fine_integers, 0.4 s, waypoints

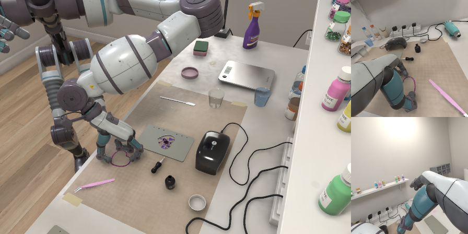R 613 -27 440, 29 76 -58, 92 -7 38, 119, tips 21 -14 152, 30 130 154, 6 130 155. L 660 124 6, 24 -11 -96, -31 -95 3, 35, tips 24 -20 139, 23 -96 140, 9 -54 83. Camera 1212 105 700, -67 25 -69, 35 94 0
61273,-2651,44041,-16835,-18988,-12297,11900,2127,-1355,15192,2995,12956,15361,573,13024,15452,66013,12378,617,30118,-4724,3947,3463,2387,-1974,13926,2330,-9578,13985,868,-5376,8273

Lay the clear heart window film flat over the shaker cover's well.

61413,-2652,44005,-16842,-18974,-12294,11900,2124,-1353,15192,2996,12954,15362,572,13023,15453,66190,12844,2617,30107,-4715,3882,1909,2292,-2503,13888,2342,-9102,13977,869,-5584,7995
